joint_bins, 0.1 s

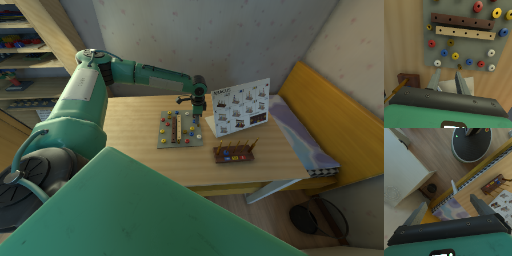R joints 7 113 20 120 -56 101 -144, 374 -417 464, 0 0 -100, 0 100 0, 110. L joints 93 46 -108 104 88 -74 -5, 569 233 131, 0 0 -100, 89 45 0, 37. Torso joints 671. Base. Head 27 51. Camera 121 35 656, 56 29 -78, 45 -89 0

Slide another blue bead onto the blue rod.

128 128 128 128 128 128 128 255 124 125 127 115 129 132 118 86 128 128 128 128 128 128
